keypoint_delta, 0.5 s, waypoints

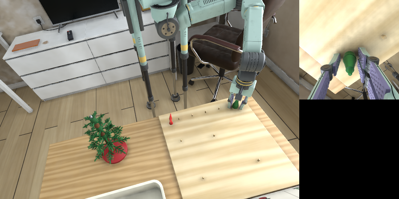R 301 690 517, 0 100 0, -86 0 51, 36. Camera 718, -11 75 65, 99 15 0

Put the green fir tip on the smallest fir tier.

R500500500469500518531500482
